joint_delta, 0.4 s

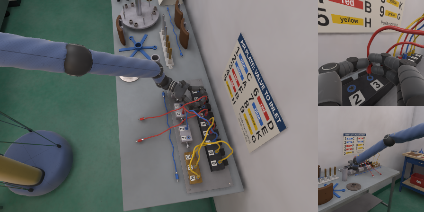R joints 30 68 -80 36 -36 -65 -95, 300 -1290 96, -37 -93 -5, -93 37 -3, 1, tips 0 -16 160, 15 3 160, -15 11 160. Torso joints 900. Base. Camera -252 -1130 1041, 46 7 -88, 13 -99 -1

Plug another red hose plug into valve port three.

R499492496488507498498500t500510494i500493496m500493496
